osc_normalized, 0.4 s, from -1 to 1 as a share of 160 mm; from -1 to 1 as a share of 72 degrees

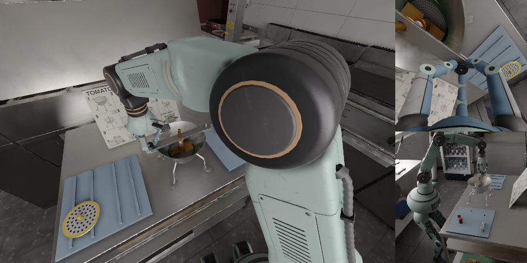R 435 251 211, -1 0 -100, -33 94 0, 20, tips 0 -17 146, 16 6 147, -16 12 146. Base. Camera 51 187 632, 67 -20 -71, -29 -96 0

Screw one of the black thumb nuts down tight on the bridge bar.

[-0.001, 0.005, -0.002, -0.003, -0.002, -0.671, 0.93, 0.000, 0.007, -0.006, -0.011, -0.001, -0.006, 0.008, -0.001, -0.007, 0.000, 0.000, 0.000]
